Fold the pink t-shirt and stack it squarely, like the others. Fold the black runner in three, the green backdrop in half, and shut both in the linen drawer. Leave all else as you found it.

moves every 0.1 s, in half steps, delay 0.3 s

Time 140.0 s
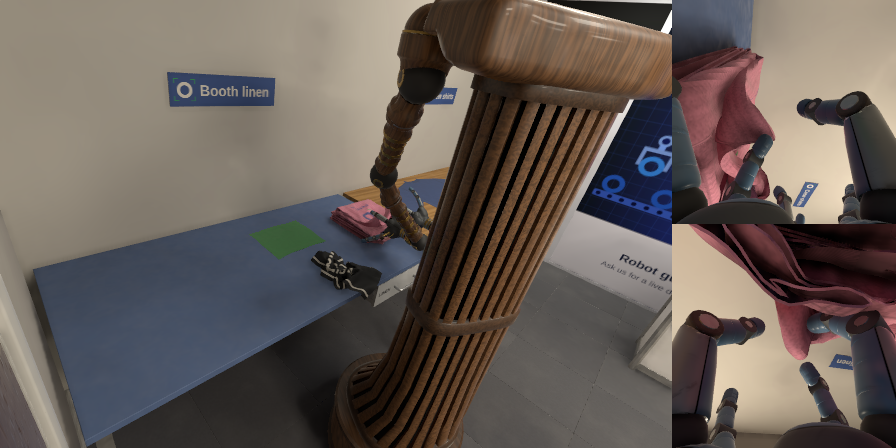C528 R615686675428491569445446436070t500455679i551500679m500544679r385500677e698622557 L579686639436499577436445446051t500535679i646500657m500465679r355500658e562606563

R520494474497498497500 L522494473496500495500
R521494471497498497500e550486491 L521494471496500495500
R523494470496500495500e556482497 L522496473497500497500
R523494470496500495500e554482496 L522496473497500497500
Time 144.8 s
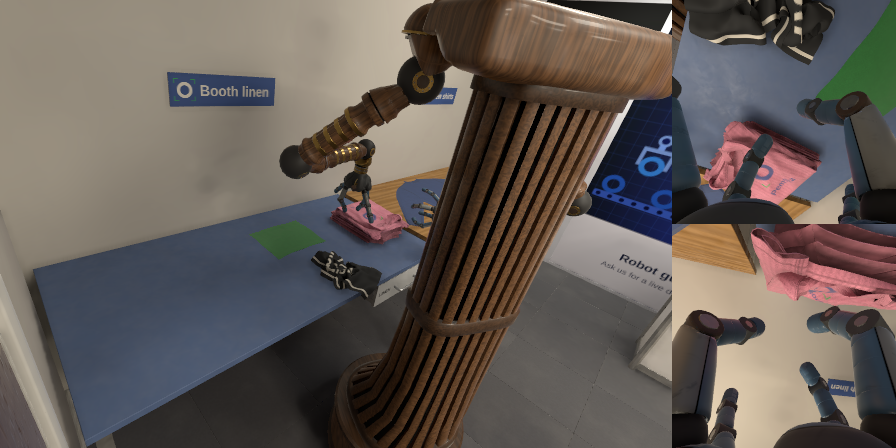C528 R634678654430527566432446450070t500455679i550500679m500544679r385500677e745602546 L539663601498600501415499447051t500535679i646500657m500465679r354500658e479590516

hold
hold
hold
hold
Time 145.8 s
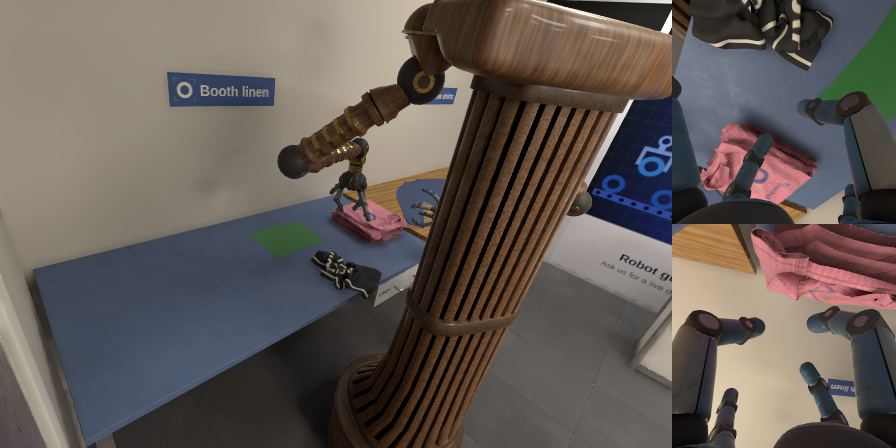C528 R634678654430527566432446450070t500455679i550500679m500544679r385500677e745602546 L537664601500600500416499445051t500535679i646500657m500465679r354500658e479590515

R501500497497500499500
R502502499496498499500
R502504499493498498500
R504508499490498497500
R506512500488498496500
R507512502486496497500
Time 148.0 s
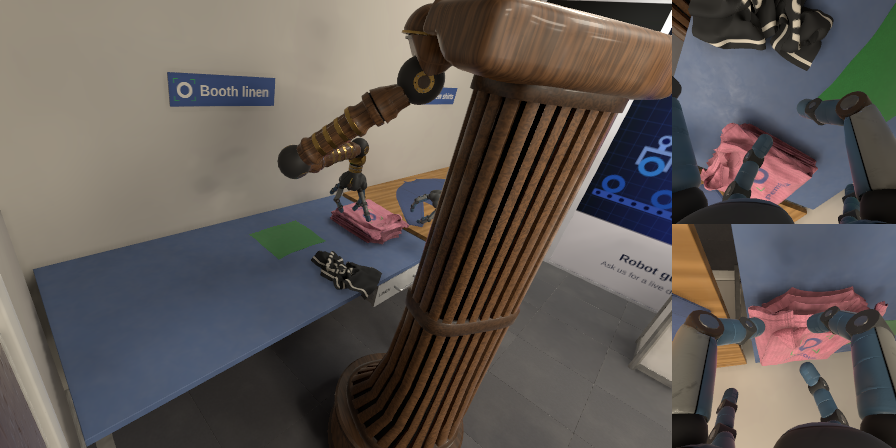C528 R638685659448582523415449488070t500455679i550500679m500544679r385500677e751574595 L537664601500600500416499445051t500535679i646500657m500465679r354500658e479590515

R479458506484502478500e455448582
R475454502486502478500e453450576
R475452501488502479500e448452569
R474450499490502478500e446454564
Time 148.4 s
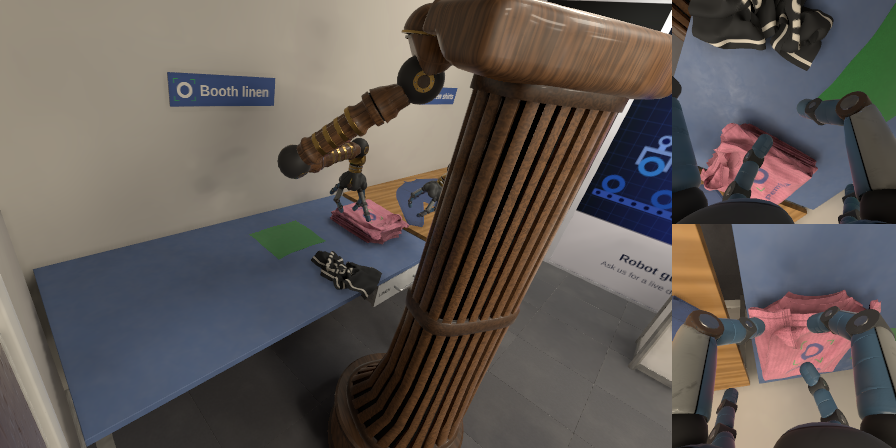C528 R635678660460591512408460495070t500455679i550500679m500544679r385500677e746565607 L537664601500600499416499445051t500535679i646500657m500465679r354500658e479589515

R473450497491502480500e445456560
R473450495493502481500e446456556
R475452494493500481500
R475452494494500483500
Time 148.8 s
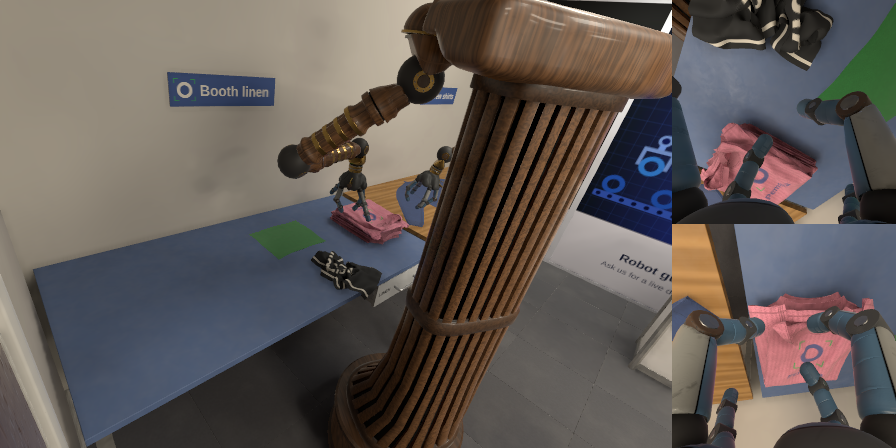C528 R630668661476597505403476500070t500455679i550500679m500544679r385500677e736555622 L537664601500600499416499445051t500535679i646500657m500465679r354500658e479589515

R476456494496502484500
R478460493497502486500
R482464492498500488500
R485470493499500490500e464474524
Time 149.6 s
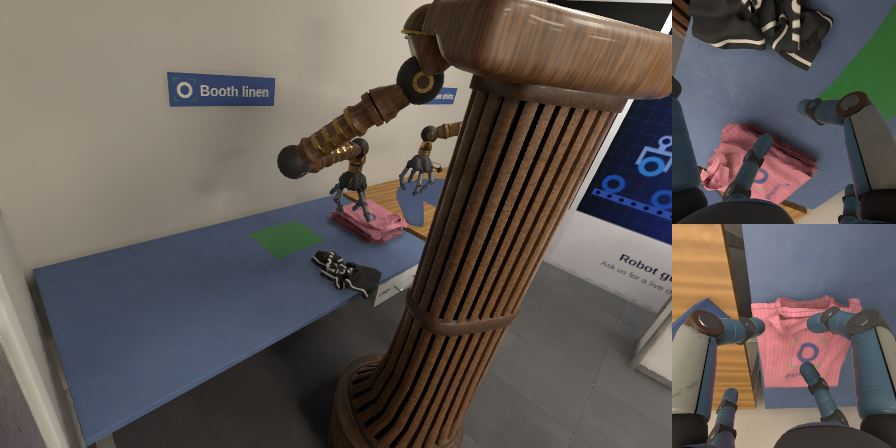C528 R622651659497600500400497503070t500455679i550500679m500544679r385500677e718540638 L537664601500600500416499445051t500535679i646500657m500465679r354500658e479590515

hold
hold
hold
hold
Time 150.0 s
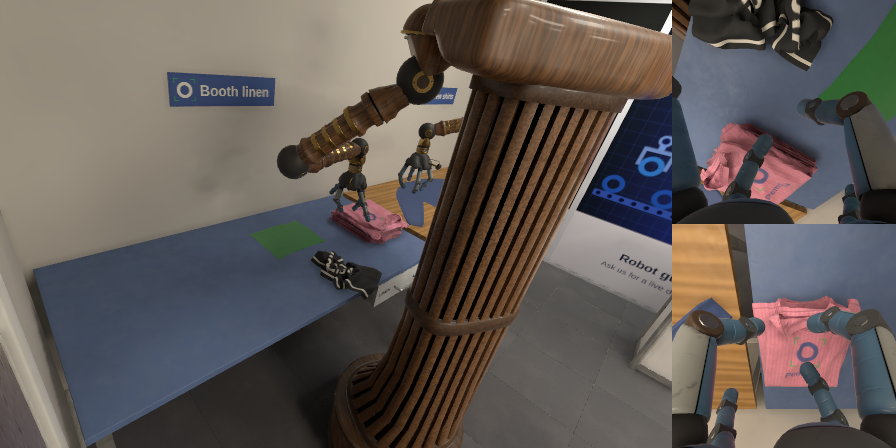C528 R620648658500600500400500503070t500455679i550500679m500544679r385500677e715537639 L537664601500600500416500445051t500535679i646500657m500465679r354500658e479590515

hold
R502500499
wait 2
R496504501500504500500t500502500i514500503m500499500r484500492
R491510505498508501500t500505500i592500482m500495500r469500481
R486516509498514501500t500505500i593500478
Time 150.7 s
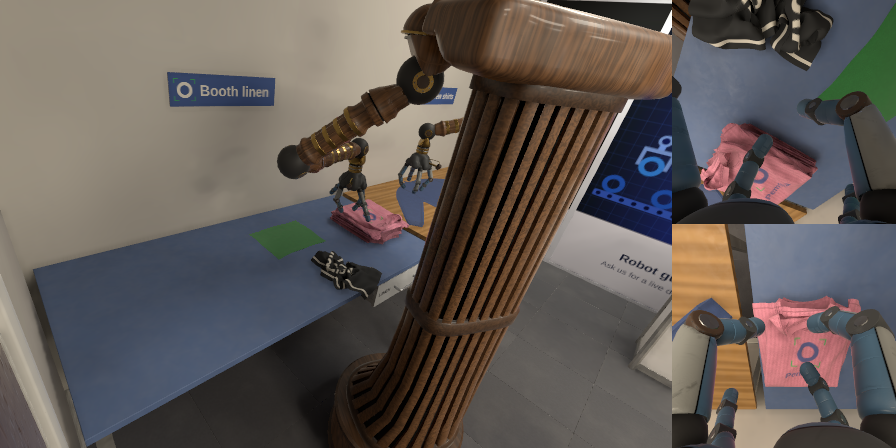C528 R621648658500600500400500503070t500455679i550500679m500544679r385500677e715538639 L537664601500600500416500445051t500535679i646500657m500465679r354500658e479590515

R481522513498518501500t500505500i570500473m500495500
R478530516498520501500t500501500m500499500
R477534519497522503500t500509497i505500496m500488496r499500499
R478536516497522503500t500502500i504500497m500498500r498500498
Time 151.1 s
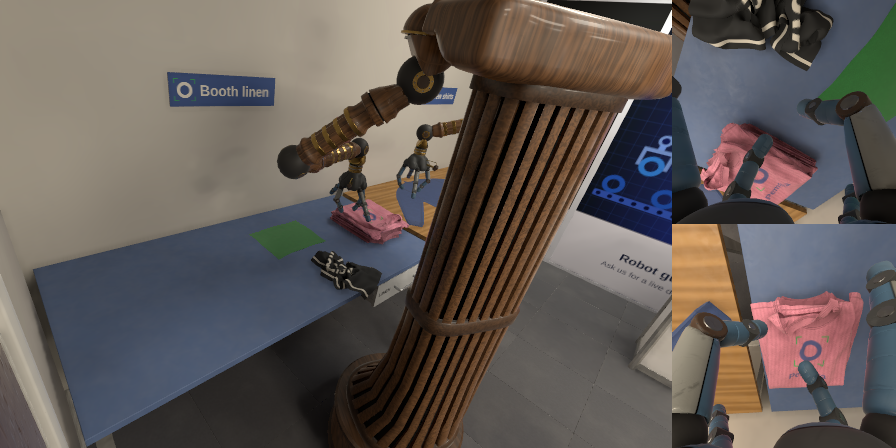C528 R618652661500600498401500513060t500461679i640500663m500540679r356500660e712542640 L537664601500600500416500445051t500535679i646500657m500465679r354500658e479590515

R478534516499522503500t500507497i502500498m500490496r499500499
R479536514499524503500t500514494i497500503m500481491r502500502e467526501
R481536513496524501500t500498501i502500498m500503502r496500497e468528499
R481536513496524501500i503500497e470536494
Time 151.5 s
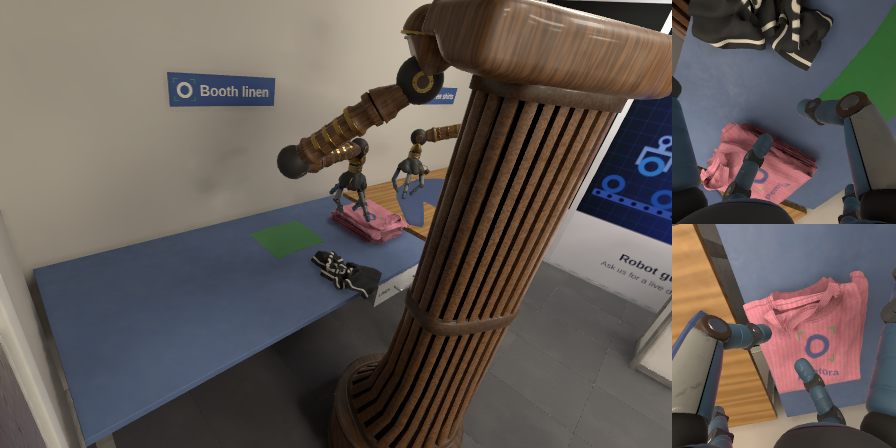C528 R613659664498600495404499527049t500465678i645500659m500534677r357500660e708548639 L537664601500600500416500445051t500535679i646500657m500465679r354500658e479590515

R483538512499524503500r496500496e474536492
R487538511499524503500e476534492
R488538508497522503500e476532492
R490540508497522503500
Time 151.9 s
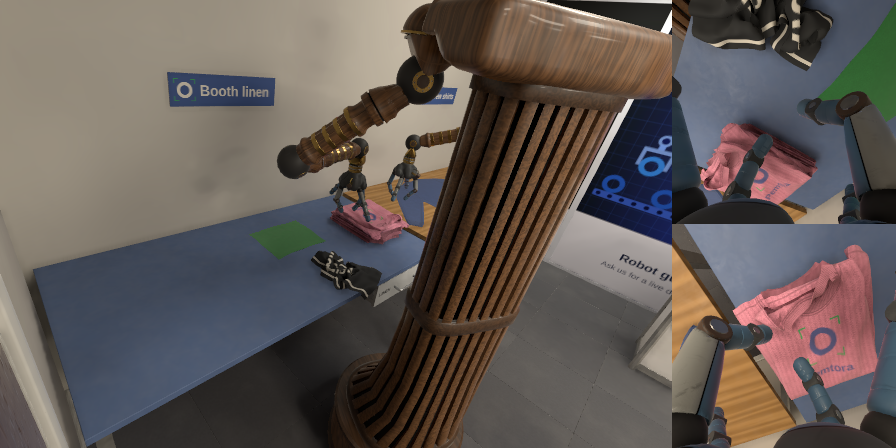C528 R608668668496600493411500545049t500465678i645500658m500534678r355500658e701554639 L537664601500600500416500445051t500535679i646500657m500465679r354500658e479589515

R489540506499524503500
R491538505499524503500
R492540503498522501500
R496540501498518501500
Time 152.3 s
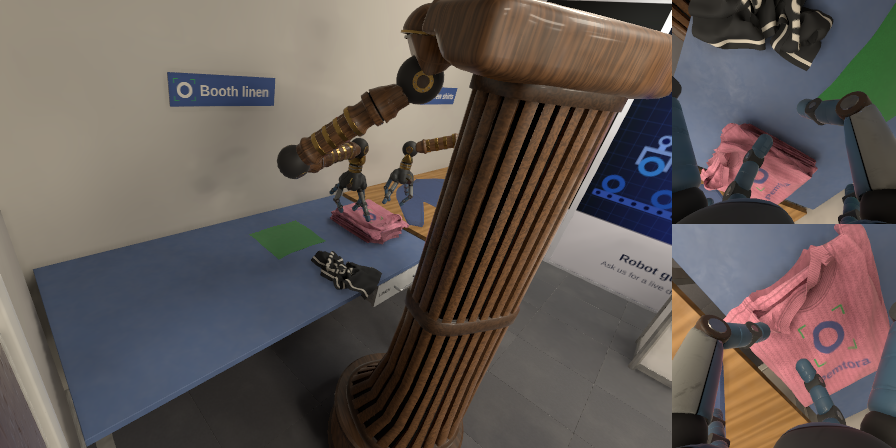C528 R605678670493599491421500562053t500464679i646500657m500536679r354500657e696563636 L537664601500600500416500445051t500535679i646500657m500465679r354500658e479589515

R497540499499514503500e478524491
R498542501501508502500
R497542499
R497538499
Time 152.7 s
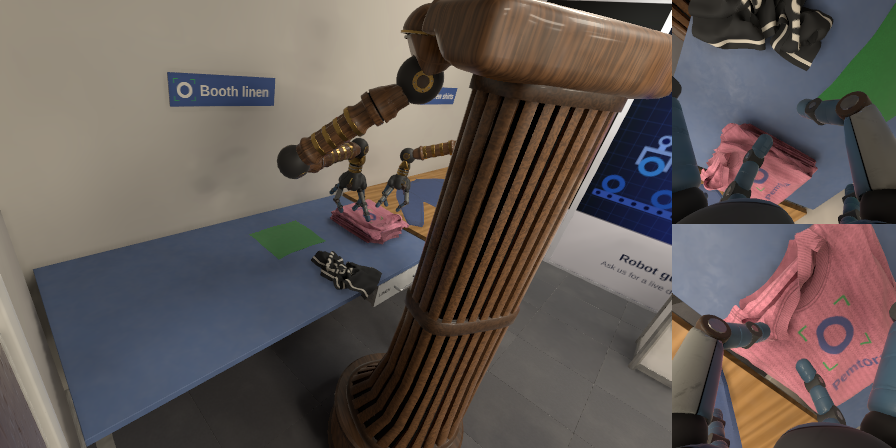C528 R603687671490599490431501573053t500464679i646500657m500536679r354500657e692569634 L537664601500600500416500445051t500535679i646500657m500465679r354500658e479589515

R499532498 L502498499
R501524497
R501516497
R501508497
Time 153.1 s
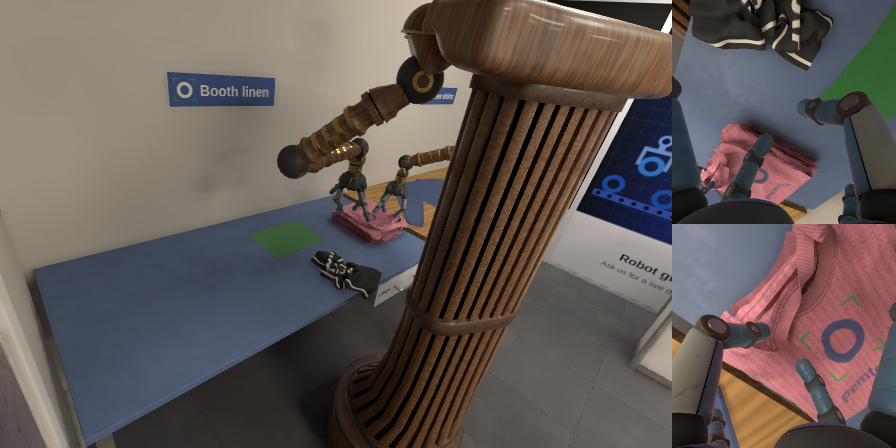C528 R603695671490599490432501573053t500464679i646500657m500536679r354500657e688573632 L537664601500600500416500445051t500535679i646500657m500465679r354500658e479589515

hold
hold
hold
hold
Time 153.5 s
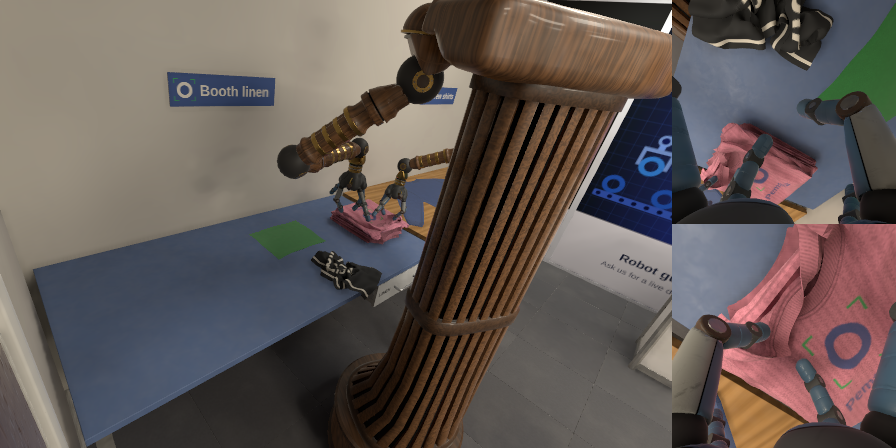C528 R603699671490599490432500573053t500464679i646500657m500536679r354500657e686575631 L537664601500600500416500445051t500535679i646500657m500465679r354500658e479589515

Rt500503500m500497500
R503500497t500505500m500495500
R504502494t500505500m500494500
R506502494t500505500m500494500
Rt500505500m500494500
R504498494t500505500m500494500
R504498494t500505500m500494500
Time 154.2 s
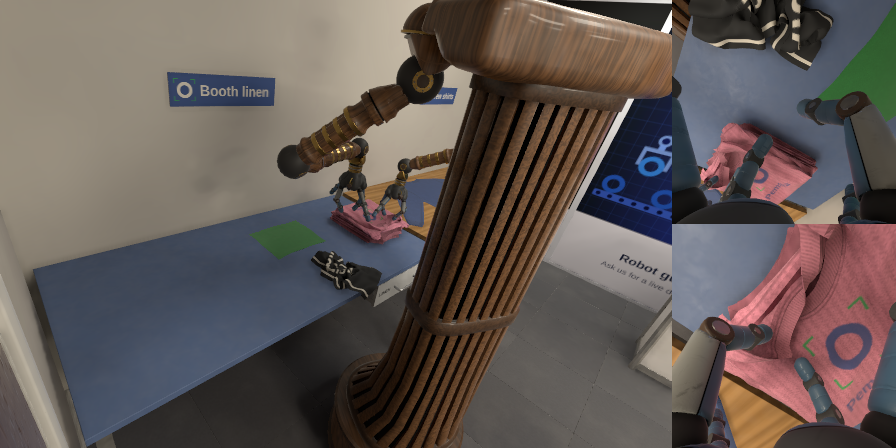C528 R603699671490599490432500573044t500469679i646500657m500532679r354500657e687576630 L537664601500600500416500445051t500535679i646500657m500465679r354500658e479589515

R504498494t500505500m500494500
R504498494t500505500m500494499
R504498494t500505500m500494499
R505498496t500505500m500494500
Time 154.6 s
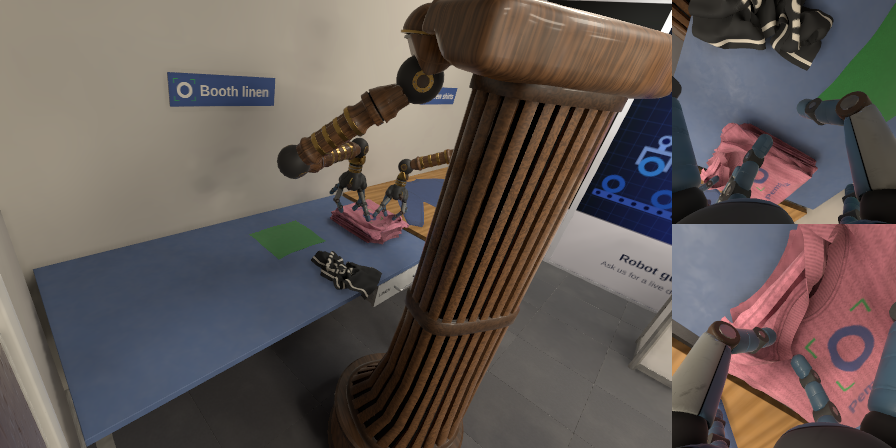C528 R604699670490599491432500573031t500475679i646500657m500525679r354500657e688576630 L537664601500600500416500445051t500535679i646500657m500465679r354500658e479589515

R505500496t500505500m500495500
R504500494t500505500m500495500
R504498494t500505500m500494500
R505496496t500505500m500494500e496496506
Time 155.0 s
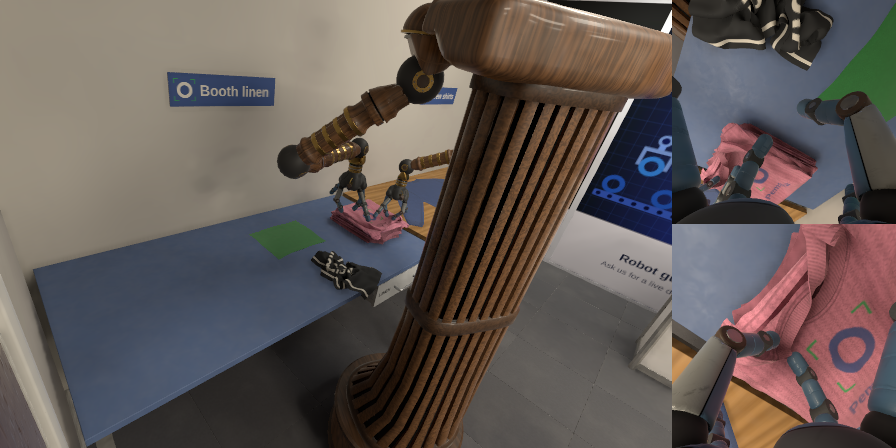C528 R604699669490599491432500573018t500481679i646500657m500518679r354500657e689576630 L537664601500600500416500445051t500535679i646500657m500465679r354500658e479589515

R505498496t500505500m500494500
R504498494t500505500m500494499
Rt500506500m500493501
Rt500506500m500493501
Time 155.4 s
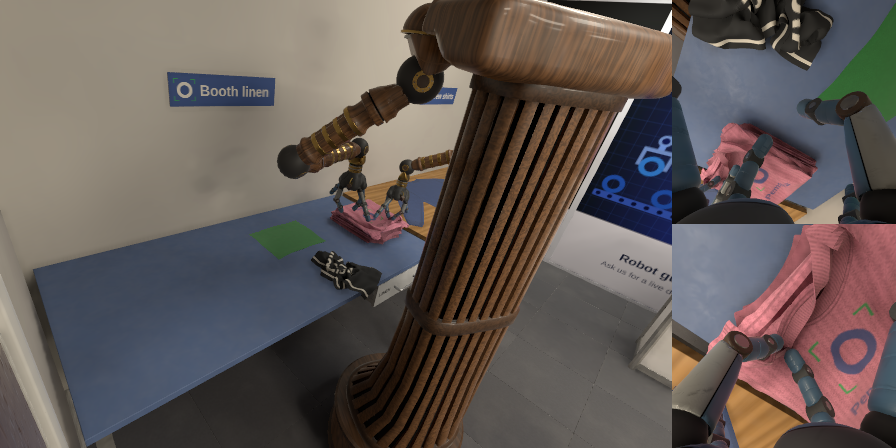C528 R605699669490599491432500573007t500486679i646500657m500513680r354500657e690576630 L537664601500600500416500445051t500535679i646500657m500465679r354500658e479589515

R503498497t500508499m500491499
R506492494t500509499
R510486492t500518489i496500503m500472485r504500504
R515482488t500530478i493500506m500454468r507500506
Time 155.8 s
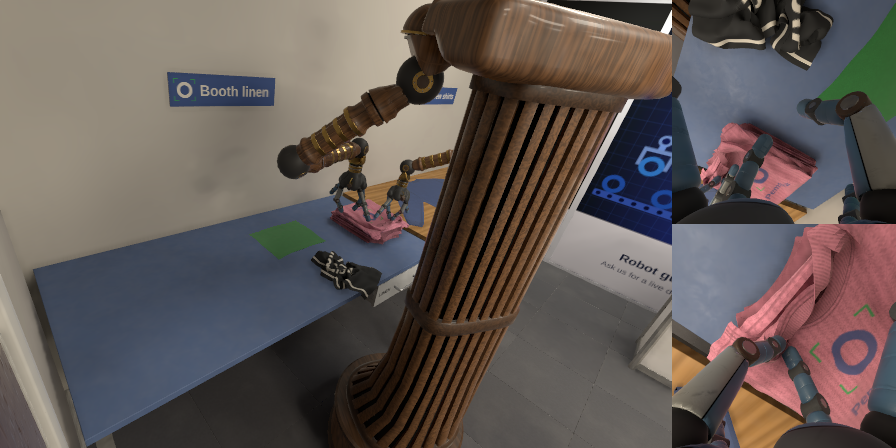C528 R605699668490599491432500573000t500490681i646500657m500510683r354500657e691575630 L537664601500600500416500445051t500535679i646500657m500465679r354500658e479590515

R520484484t500538469i492500506m500442453r507500506
R525486480i492500506r508500506
R527492480t500539470i492500506r508500506
R527500482i492500505r508500506
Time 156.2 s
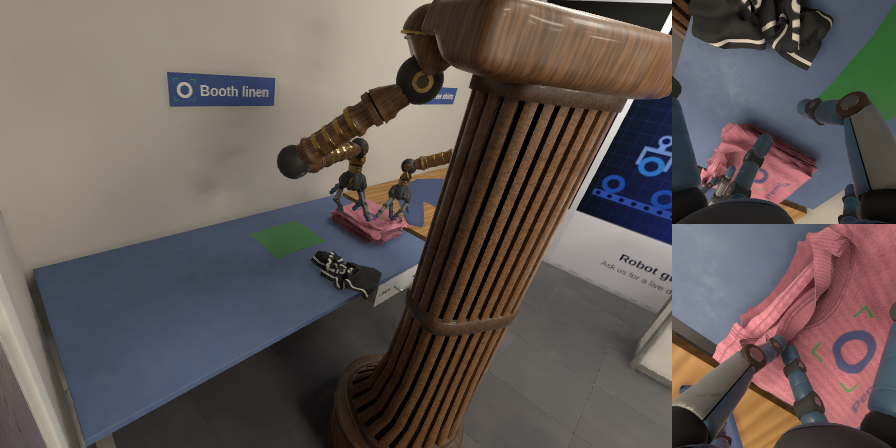C528 R607697667490599491432500573000t500490683i643500660m500508683r356500660e694574630 L537664601500600500416500445051t500535679i646500657m500465679r354500658e479590515

R527506482i492500505r508500505
R527510480i492500505r508500505e515502495
R527514482i492500505r508500505e513502493
R523516481i492500504r508500505e510508492
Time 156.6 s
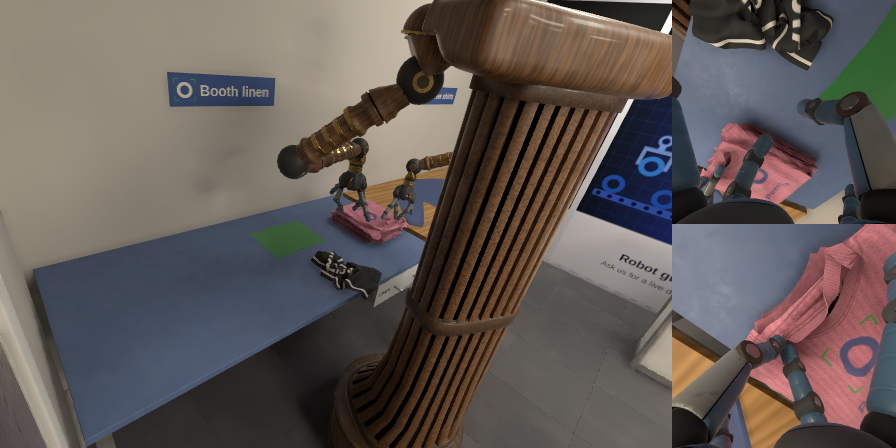C528 R613696663490599491432500573000t500489682i632500668m500507682r367500668e703574628 L537664601500600500416500445051t500535679i646500657m500465679r354500658e479590515

R520516484i492500504r508500504e507510491
R515514488i493500504m500446455e502508493
R510510492i495500503
R506504494i496500502r504500502
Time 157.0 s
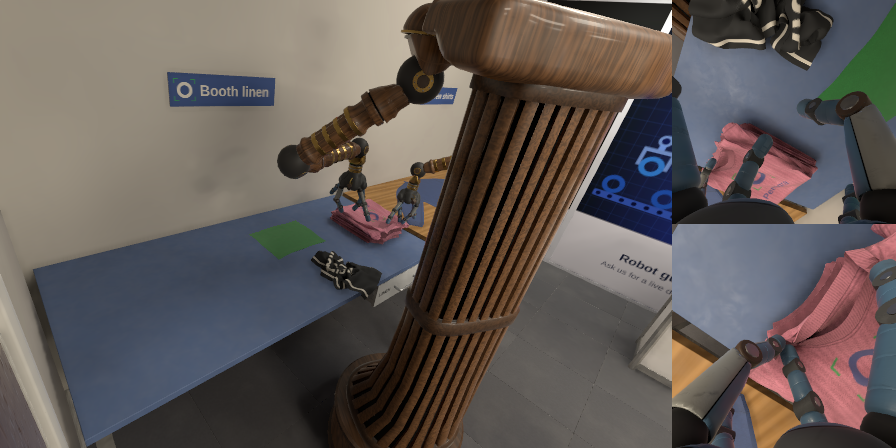C528 R618699659490599491432500573000t500489682i623500673m500506682r376500673e706575627 L537664601500600500416500445051t500535679i646500657m500465679r354500658e479590515

hold
Rr503500501
hold
hold
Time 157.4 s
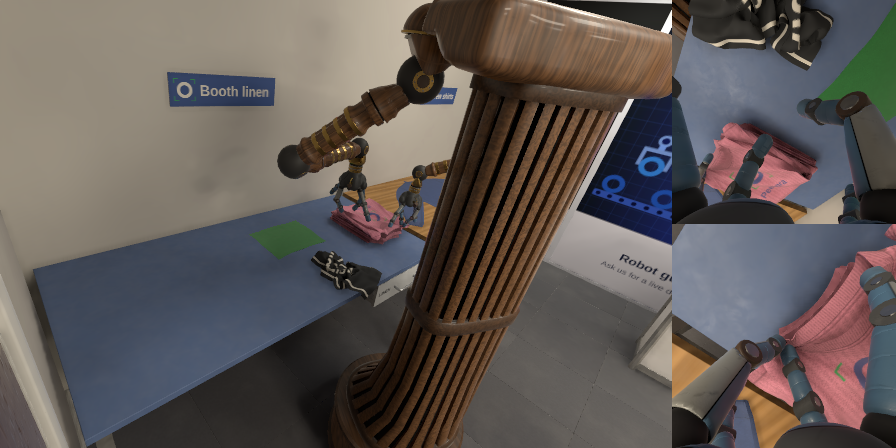C528 R620701658490599491432500573000t500489682i617500677m500506682r382500676e707576625 L537664601500600500416500445051t500535679i646500657m500465679r354500658e479589515

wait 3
R503498497t500538472i501500499m500448458r499500500
R504496494t500520484i511500495m500468476r489500495
R506496494t500496494i517500491m500501493r483500491
R506498494t500480497i522500487m500524497r475500484
R504498494t500478499i519500487m500527497r478500484
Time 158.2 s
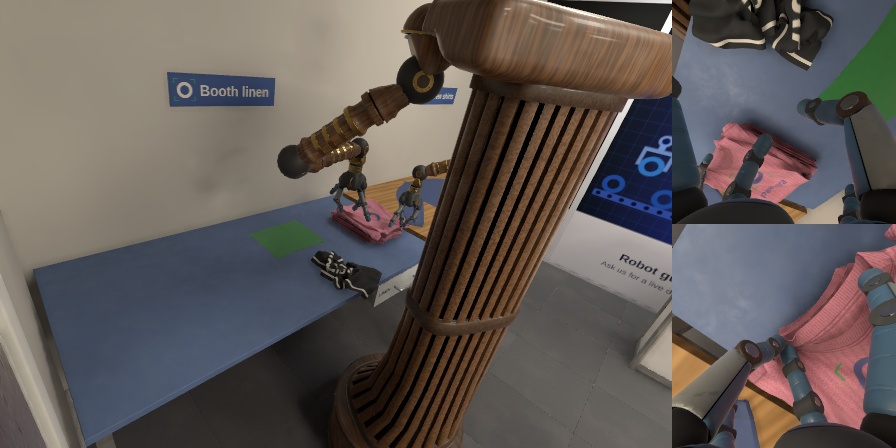C528 R620701658490599491432500573000t500489682i615500677m500507682r384500677e707576625 L537664601500600500416500445051t500535679i646500657m500465679r354500658e479589515

R504498492t500480500i515500489m500529499
R504498492t500494500i509500493m500513500
R504498494m500503501r498500498
R504498494t500502501
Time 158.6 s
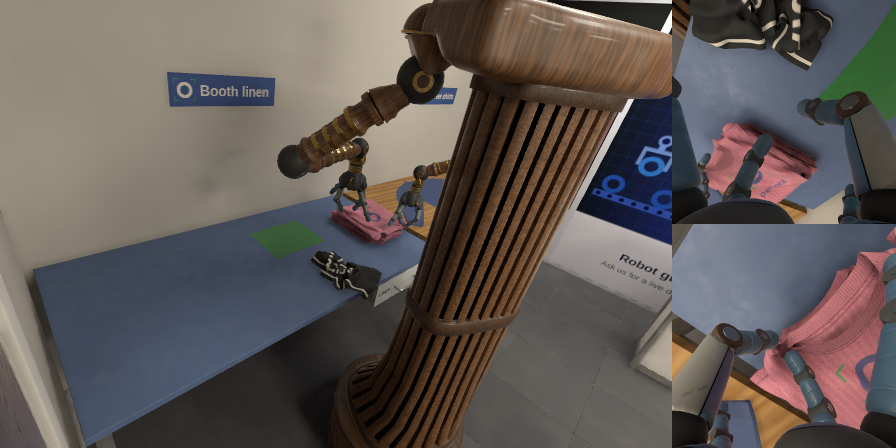C528 R622701657490599491432500573037t500470679i640500663m500526678r358500661e709575625 L537664601500600500416500445051t500535679i646500657m500465679r354500658e479589515

R506500494
R506500494t500501500
R504498494
R504498494
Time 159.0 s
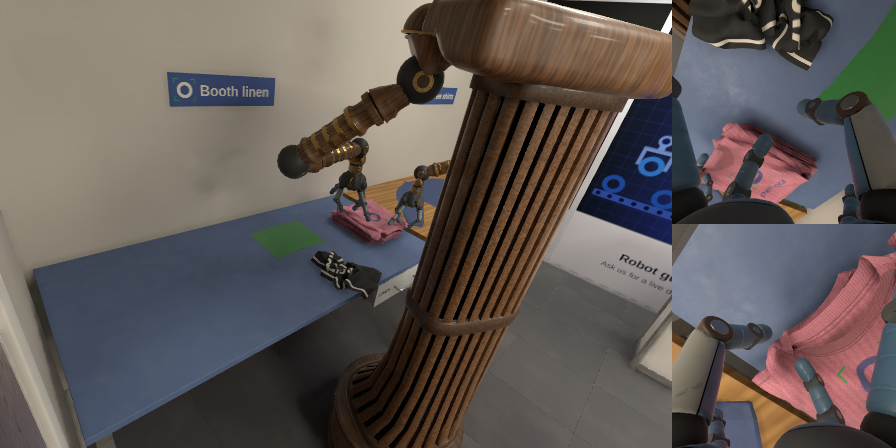C528 R622701656490599491432500573047t500467679i645500658m500533679r354500657e710575625 L537664601500600500416500445051t500535679i646500657m500465679r354500658e479589515

R504498494
R502498495
hold
hold
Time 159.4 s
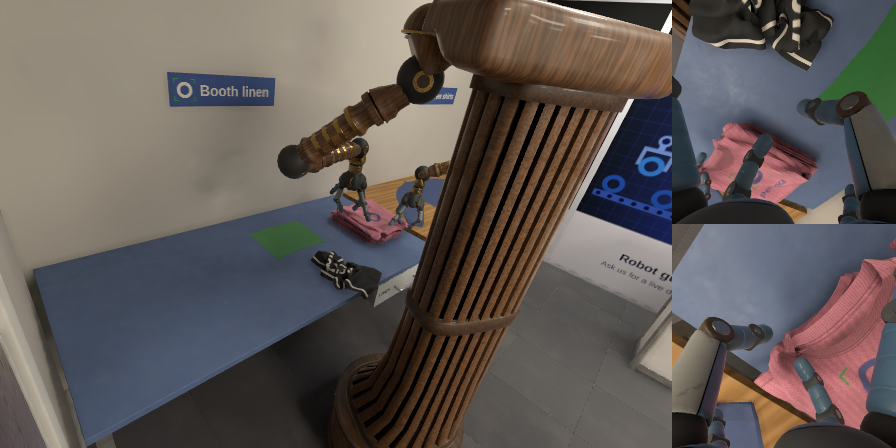C528 R623701655490599491432500573045t500468679i645500658m500533679r354500657e711576624 L537664601500600500416500445051t500535679i646500657m500465679r354500658e479589515

R501488497
R502474495
R504460494
R504452494500498500500e513474512
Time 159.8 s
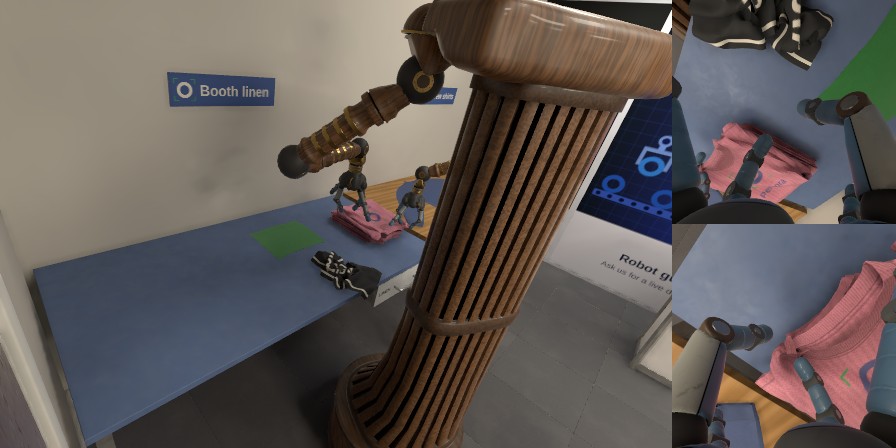C528 R623700654490599490432500573045t500468679i645500658m500533679r354500657e712575624 L537664601500600500416500445051t500535679i646500657m500465679r354500658e479589515

R502446495502492499500e509464520
R498442494503482497500
R494442496503476497500
R492444494503474497500
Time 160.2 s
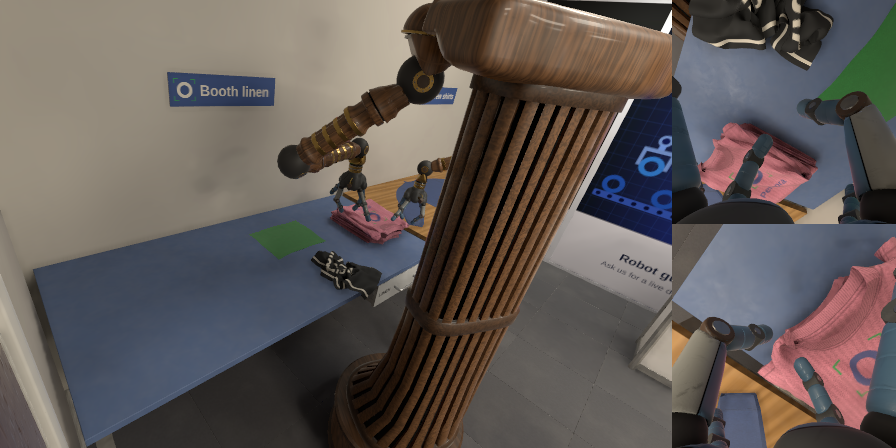C528 R624690654490599491430499571045t500468679i645500658m500533679r354500657e716569626 L537664601500600500416500445051t500535679i646500657m500465679r354500658e479589515

R489446493505474496500
R487448494505474496500
R485450493505472496500e482460526
R484452491503472497500e480460526
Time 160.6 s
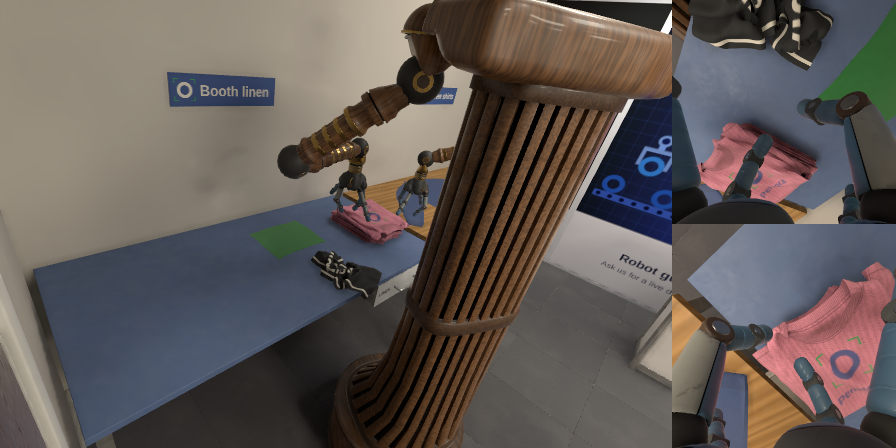C528 R622678653494600494418499557045t500468679i645500658m500533679r354500657e716561631 L537664601500600500416500445051t500535679i646500657m500465679r354500658e479590515

R480456492503474497500e476466523
R477460495506474498500e474468522
R477464495506476498500e473472520
R479472495503480497500
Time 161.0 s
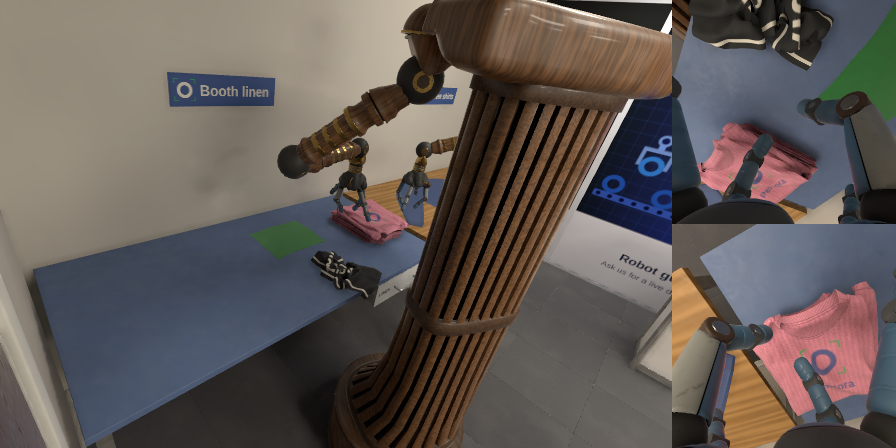C528 R619669652497600496409499541045t500468679i645500658m500533679r354500657e714554635 L537664601500600500416499445051t500535679i646500657m500465679r354500658e479590515

R483480495503484497500
R489486498502490499500
hold
R501498497500498500500
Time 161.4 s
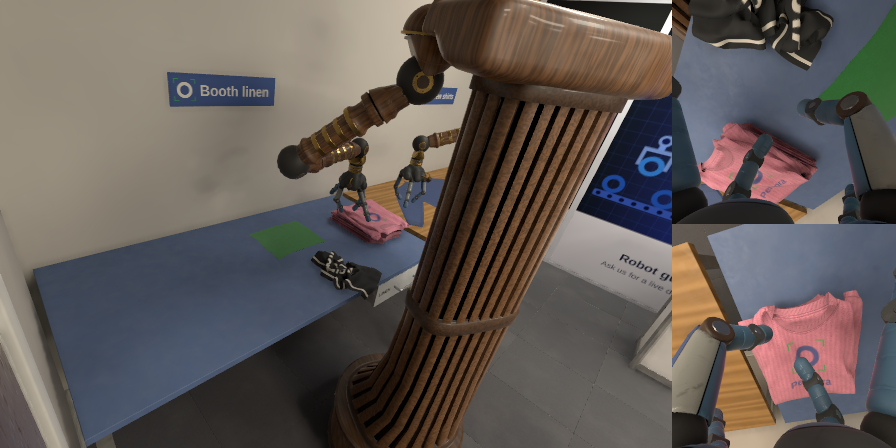C528 R614662651500600499403500524045t500468679i645500658m500533679r354500657e709548639 L537664601500600500416500445051t500535679i646500657m500465679r354500658e479590515

R501498497
R501498497
B500500501
B503499508
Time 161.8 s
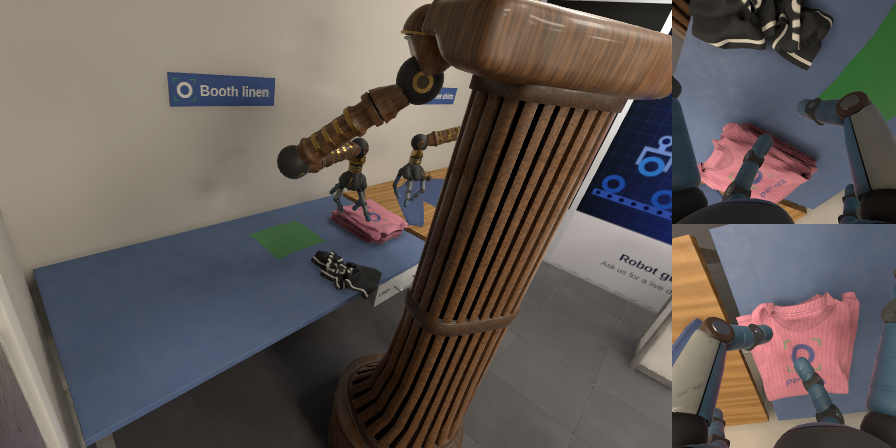C528 R613661651500600500402500521045t500468679i645500658m500533679r354500657e707547640 L537664601500600500416500445051t500535679i646500657m500465679r354500658e479590515

B508496522
B514493538
B519492552
B523491561
B525490567
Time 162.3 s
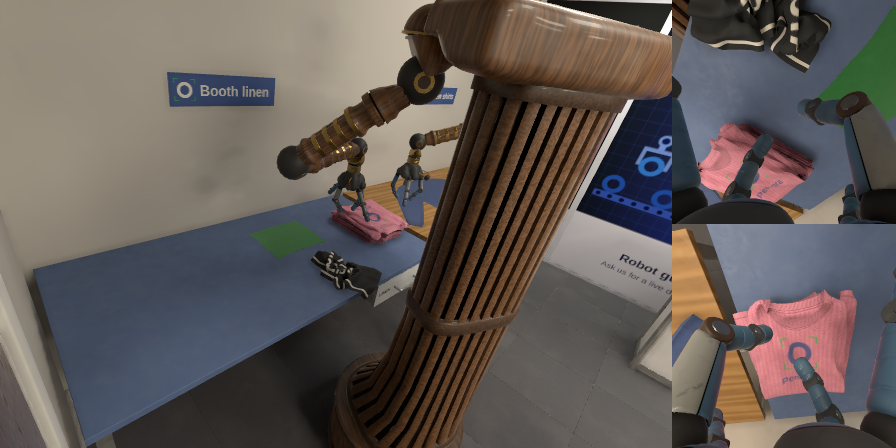C528 R609660652500600500402500518045t500468679i645500658m500533679r354500657e703547644 L534663599500600500418499443051t500535679i646500657m500465679r354500658e478590512

B525489569
B524490567
B522491561
B518492551
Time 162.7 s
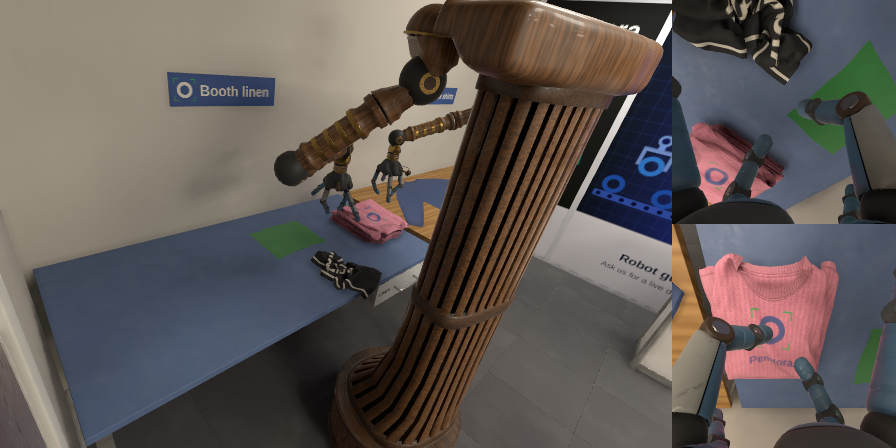C528 R582661658500600500400500500045t500468679i645500658m500533679r354500657e677547666 L518664593500600499429499429051t500535679i646500657m500465679r354500658e479590497

B513494538
B508497522
hold
hold
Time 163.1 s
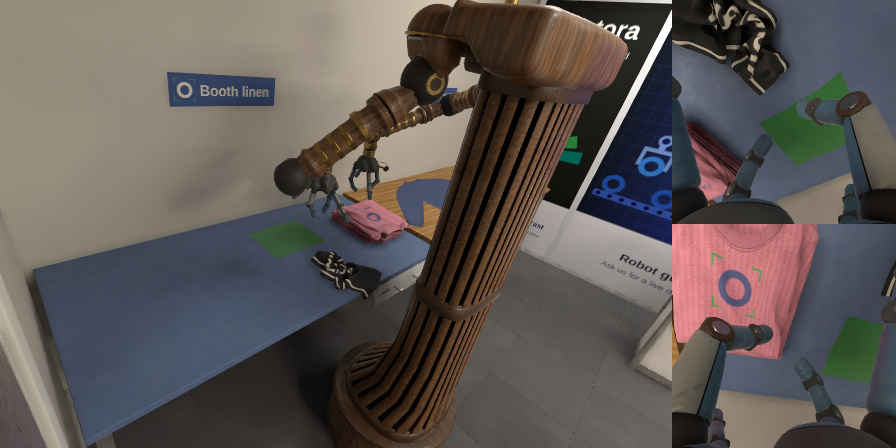C528 R554661658501600500402500482045t500468679i645500658m500533679r354500657e646546683 L503664582500600500444500417051t500535679i646500657m500465679r354500658e482590480

hold
hold
hold
hold
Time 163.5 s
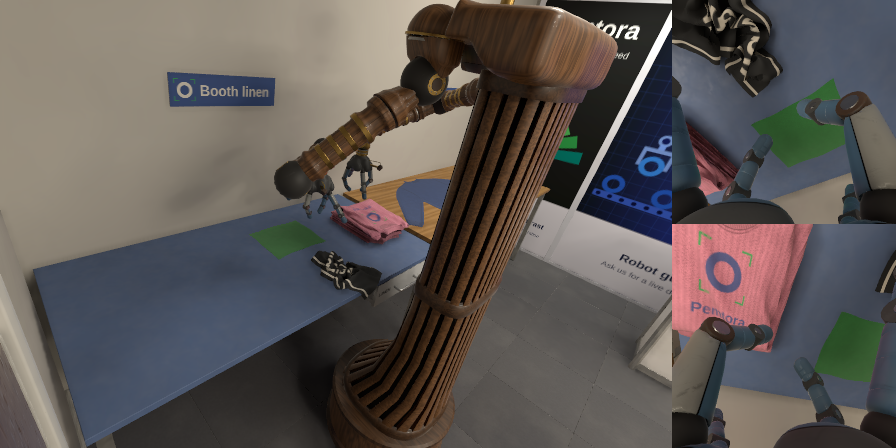C528 R548661657501600500402501478045t500468679i645500658m500533679r354500657e639546686 L500664579500600500447500415051t500535679i646500657m500465679r354500658e483590476

hold
hold
hold
R505502502500498500500t500495500m500505500
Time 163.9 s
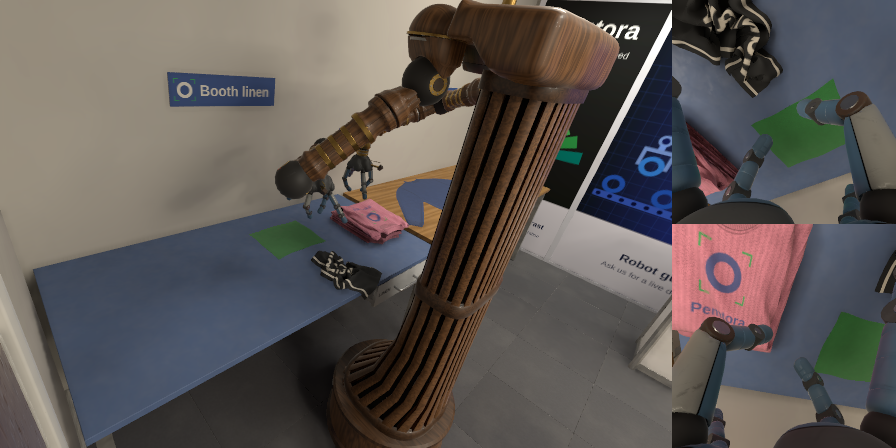C528 R548661657500600500402500478045t500468679i645500658m500533679r354500657e639547686 L500664579500600499447500415051t500535679i646500657m500465679r354500658e483590477

R507508508500496500500t500489500m500510500
R509514514500494500500t500485500m500515500
R509518520500492500500t500483500m500518500
R513522523500490500500t500483500m500519500
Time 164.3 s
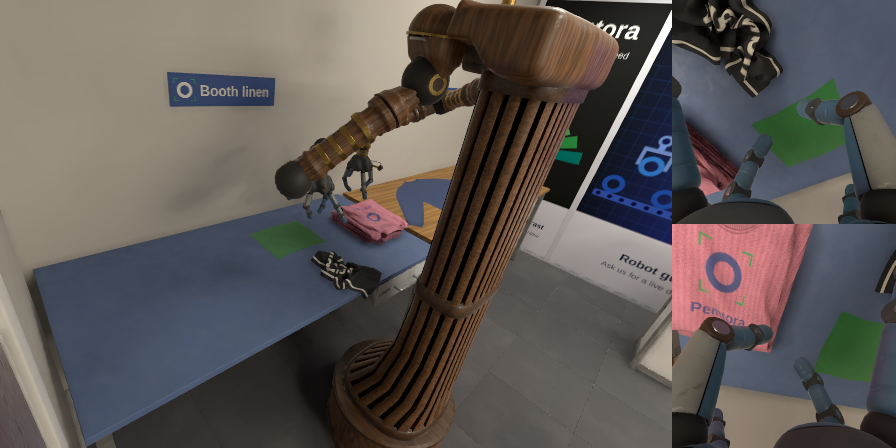C528 R549661658500600500403500477050t500465679i645500658m500535679r354500657e639547686 L501664579500600500447500415051t500535679i646500657m500465679r354500658e483590477

R515524524501488502500t500483500m500518500
R516526526501488502500
R516524526500488500500m500507500
R516524528500488500500
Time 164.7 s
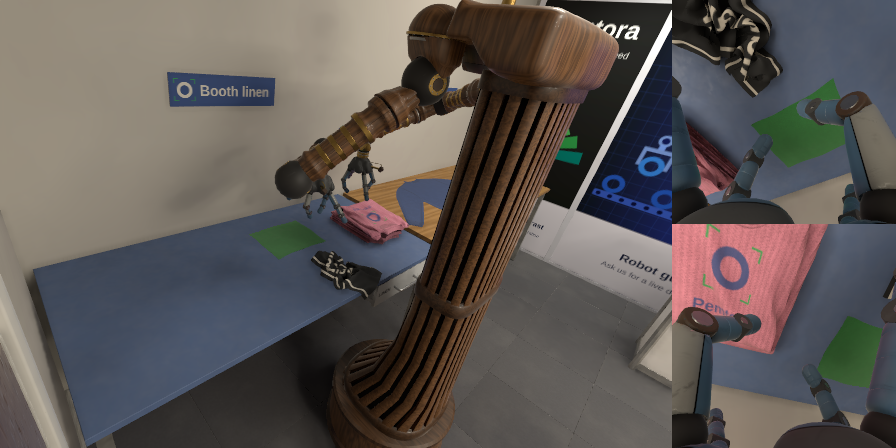C528 R551666662501600500405501470092t500444679i645500658m500555679r354500657e641548686 L500664579500600500447500415051t500535679i646500657m500465679r354500658e483590477

R516526526501488502500e502504499
R516526526501488502500
R514524527500488500500
R515526529502488499500
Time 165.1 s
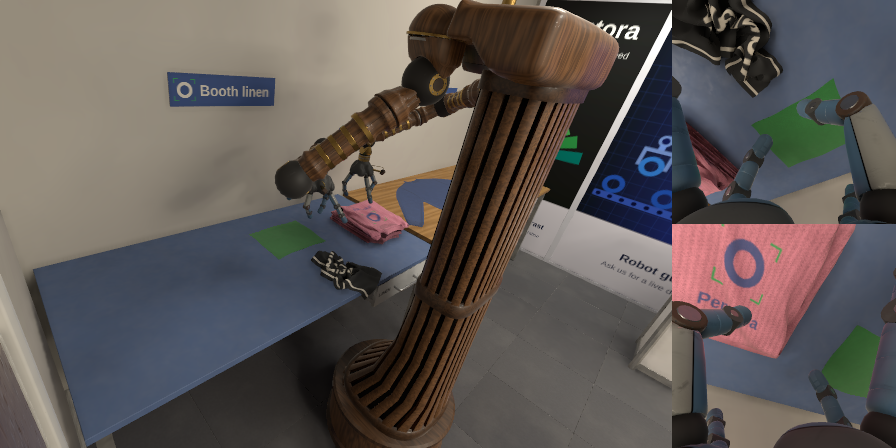C528 R554671668500600499407500462109t500436679i645500658m500564679r354500657e643549686 L501664579500600500447500415051t500535679i646500657m500465679r354500658e483590477

R514526527502488499500
R516524526500488500500
R516524526501488502500
R516526526501488502500
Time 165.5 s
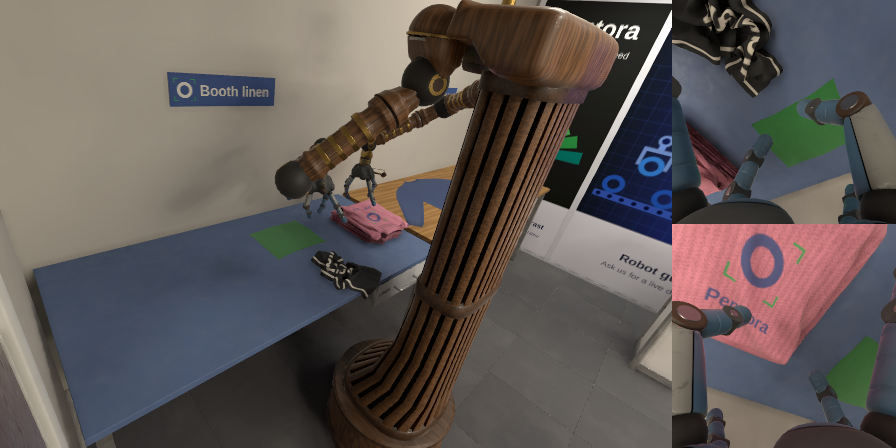C528 R556677674500600500411500454109t500436679i645500658m500564679r354500657e644550685 L500664579500600500447500415051t500535679i646500657m500465679r354500658e483590477

R516526526500488500500
R516524526500488500500
R514524527503490501500e492508496
R515526529503490501500
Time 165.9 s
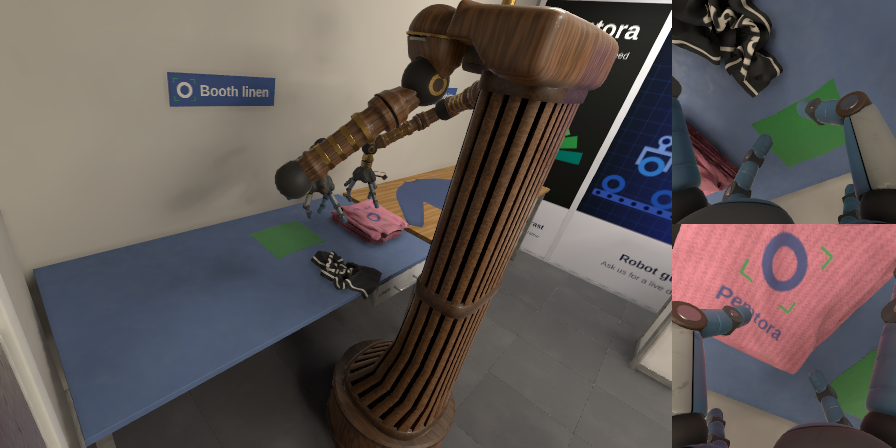C528 R559683680500600500416500445109t500435679i645500658m500564679r354500657e645553685 L501664579500600500447500415051t500535679i646500657m500465679r354500658e483590477

R514524527500488500500
R514522522500488500500
R511518519502490499500
R510514516502494499500
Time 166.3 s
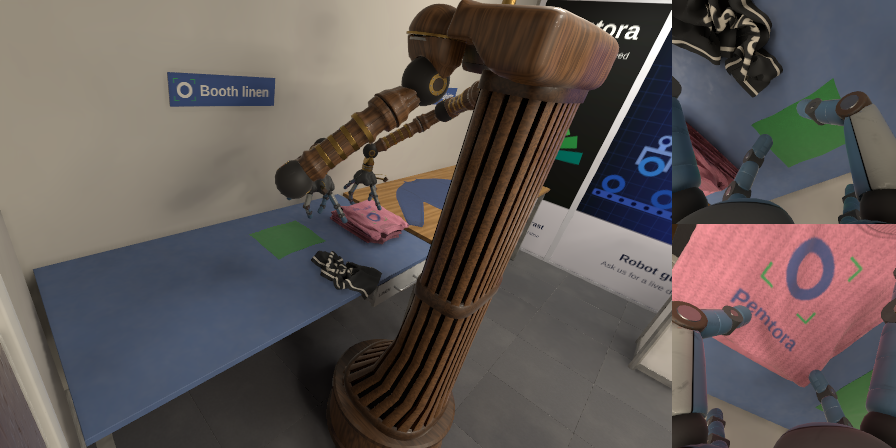C528 R562689687500600500421500438109t500435679i645500658m500564679r354500657e645554684 L500664579500600499447500415051t500535679i646500657m500465679r354500658e483590477

R505508509501496502500
R503504503
hold
hold
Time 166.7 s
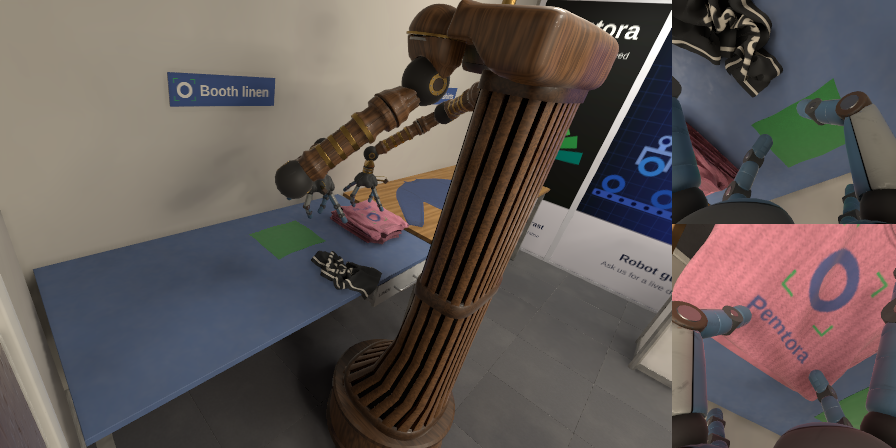C528 R565694691500600500426500432109t500435679i645500658m500564679r354500657e645557683 L501664579500600499447500415051t500535679i646500657m500465679r354500658e483590477

hold
hold
R502508499
R502518499
R501522497
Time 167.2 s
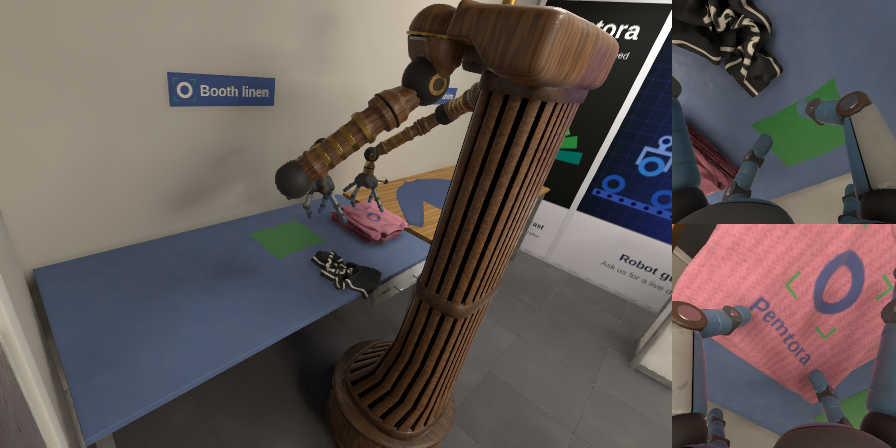C528 R565695692500600500427500432109t500435679i645500658m500564679r354500657e646557683 L501664579500600499447500415051t500535679i646500657m500465679r354500658e483590477

R501524497
R501520497
R501516497e483512493
R501514497
